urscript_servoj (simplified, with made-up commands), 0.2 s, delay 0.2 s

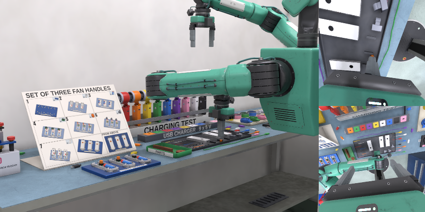R joints 124 10 -88 77 -59 104 -109, 536 34 1236, 0 0 -100, 0 -100 0, 110. L joints 84 20 -95 113 81 -86 4, 449 0 841, 0 0 -100, -100 0 0, 0. Torso joints 567. Base. Camera -766 1495 1255, 73 -67 -15, -68 -73 0
right: servoj([2.1585, 0.1709, -1.5430, 1.3412, -1.0254, 1.8122, -1.8951])
right: rq_move(0)
left: servoj([1.4578, 0.3490, -1.6616, 1.9782, 1.4184, -1.4978, 0.0728])
left: rq_move(255)
set_torso([0.567])
set_base([0.000, 0.000, 0.0000])

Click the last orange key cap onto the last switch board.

left: servoj([1.4370, 0.3460, -1.6772, 1.9695, 1.3923, -1.4838, 0.0710])
